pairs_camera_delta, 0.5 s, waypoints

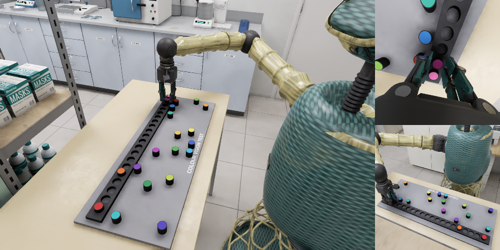R -96 -137 1126, -4 80 60, -97 -18 17, 33. Camera 1486, 4 -80 -60

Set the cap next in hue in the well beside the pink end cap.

position x=+1 y=+38 z=-84 rotation rx=+0.0 ry=-0.4 rz=-0.2 grip=+3
